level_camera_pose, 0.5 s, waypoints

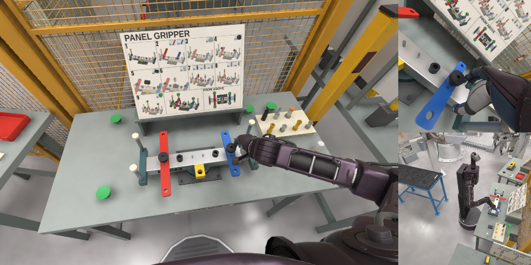R 148 587 321, 0 100 0, -14 0 99, 48, tips 12 10 105, 20 74 105, 5 68 105, -8 34 55, -18 33 50. Base. Head -8 55. Camera 692, 0 82 57, 100 0 0
R537647330500600500486500599048t500500500i500500500m500500500r500500500l500500500 B500500500 E500500

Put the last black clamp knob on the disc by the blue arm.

R525647325500600500486500599044i499491500r500499501 E501500
